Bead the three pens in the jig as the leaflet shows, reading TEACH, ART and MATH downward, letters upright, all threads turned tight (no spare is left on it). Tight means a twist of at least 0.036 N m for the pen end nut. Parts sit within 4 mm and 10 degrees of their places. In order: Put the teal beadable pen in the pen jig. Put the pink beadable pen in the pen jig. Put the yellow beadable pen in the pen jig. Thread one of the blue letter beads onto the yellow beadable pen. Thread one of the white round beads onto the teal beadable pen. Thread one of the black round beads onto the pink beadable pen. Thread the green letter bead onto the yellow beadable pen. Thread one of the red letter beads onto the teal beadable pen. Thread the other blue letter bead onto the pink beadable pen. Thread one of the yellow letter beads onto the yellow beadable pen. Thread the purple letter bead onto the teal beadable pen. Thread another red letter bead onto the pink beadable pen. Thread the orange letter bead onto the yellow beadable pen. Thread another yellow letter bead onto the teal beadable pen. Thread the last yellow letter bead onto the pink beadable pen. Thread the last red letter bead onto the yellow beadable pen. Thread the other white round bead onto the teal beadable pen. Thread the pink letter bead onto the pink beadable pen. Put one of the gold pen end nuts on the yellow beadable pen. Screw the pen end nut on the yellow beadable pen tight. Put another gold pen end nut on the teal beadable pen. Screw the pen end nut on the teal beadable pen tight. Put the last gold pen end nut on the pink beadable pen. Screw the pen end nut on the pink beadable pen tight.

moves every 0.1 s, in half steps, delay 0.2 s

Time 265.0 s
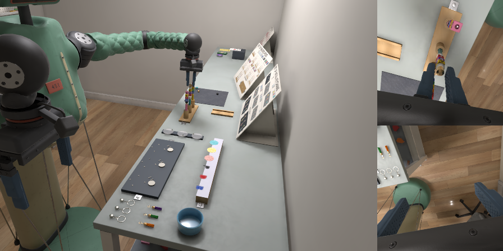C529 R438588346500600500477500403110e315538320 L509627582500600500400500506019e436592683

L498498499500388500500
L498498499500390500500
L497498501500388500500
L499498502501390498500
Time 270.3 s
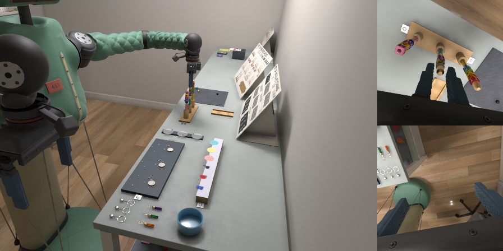C529 R438588346500600500477500403110e315538320 L509627583499600500502500600022e436592683

L497478501
L498462506500496500500
L504458527500482500500
L509462549500468500500
L513480574500452500500
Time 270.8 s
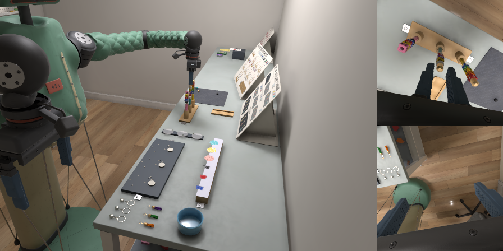C529 R438588346500600500477500403110e315538320 L509622583499600500500500600022e435591684

L515496592500440500500
L518506597501430498500
L518512591501426498500
L516518584500426500500
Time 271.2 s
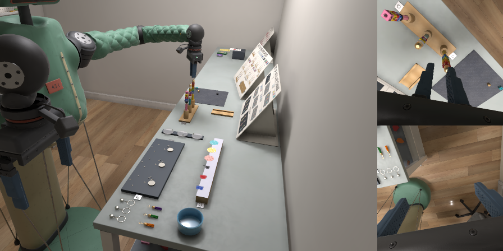C529 R438588346500600500477500403110e315538320 L512619600499600500461500592022e423583689

L515520581500424500500
L514522577500424500500
L513522572501426498500
L512526572503426499500
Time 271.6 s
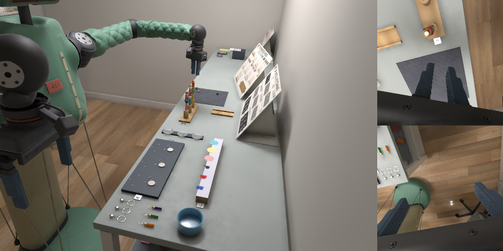C529 R438588346500600500477500403110e315538320 L516623617499600500421500562022e415577692

L512528572500426500500
L512532570500426500500e486496504
L512534570501426498500e489498502
L512540570501426498500e493502502
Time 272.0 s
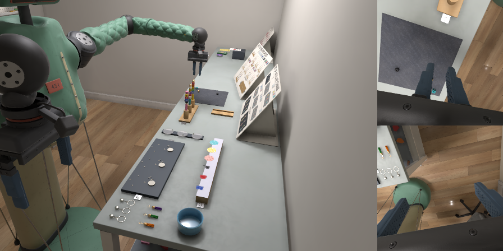C529 R438588346500600500477500403110e315538320 L519630635500600499400500503022e407572693

L512546572500424500500e496498501
L512558570502424501500
L510566565502430501500
L510574552501438498500
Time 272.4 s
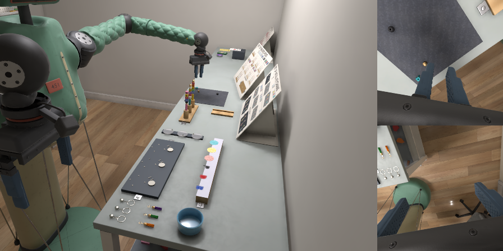C529 R438588346500600500477500403110e315538320 L522640650500600499414499449022e405571694

L506574538501448498500
L502562520503468499500
L498542506502486501500
L498520499500494500500
